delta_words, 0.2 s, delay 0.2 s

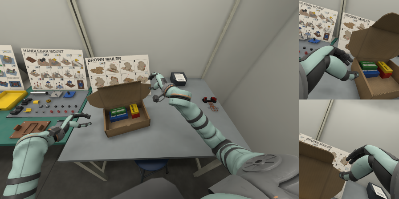R 16 335 448, -56 66 51, -1 -62 78, 35, tips 12 16 104, 17 63 105, 3 63 105. L -284 463 301, 76 51 40, 45 2 -89, 30, tips 13 -18 105, 18 -61 106, 3 -61 106. Base. Head -22 40. Camera 1392, 3 71 70, 100 -4 0

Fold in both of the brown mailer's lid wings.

R right 36 down 25 away 27 tipnear 14 tipleft 9 open 1t500500500i500500500 L left 33 up 18 away 18 tipnear 2 ccw 8 tipleft 1 open 2t500501500i500499500m501499500 B500500500
